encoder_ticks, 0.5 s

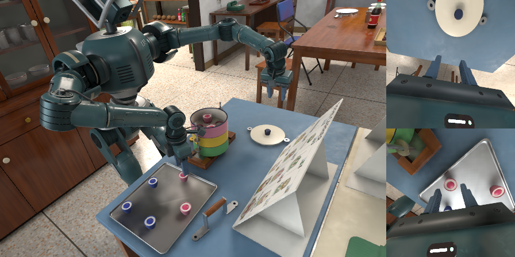R joints 99 35 -119 105 -88 66 2, 435 -149 68, 0 0 -100, 91 -42 0, 47. L joints 96 35 -102 66 -95 92 -59, 582 312 163, 0 26 -97, -100 -1 0, 44. Torso joints 349. Base. Camera 899 -582 667, -55 61 -57, 79 61 -11
3179,2448,699,3242,1045,2798,2076,47,3145,2448,887,2801,972,3096,1376,44,349,0,0,2048

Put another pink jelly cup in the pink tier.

3170,2449,696,3241,1037,2790,2077,47,3145,2448,887,2801,972,3095,1376,44,349,0,0,2048
